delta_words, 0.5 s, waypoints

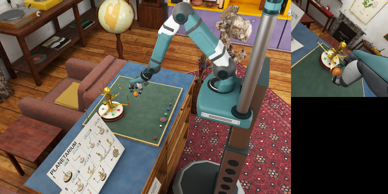R -100 1004 1185, -3 100 -7, -90 0 45, 15, tips 15 27 124, 15 69 125, 6 44 63. Base. Camera 1241, -3 66 75, 100 4 0

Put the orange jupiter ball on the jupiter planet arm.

R left 141 up 36 away 129 tipaway 1 cw 6 close 15t501511498i502490498m500500500 B500500500
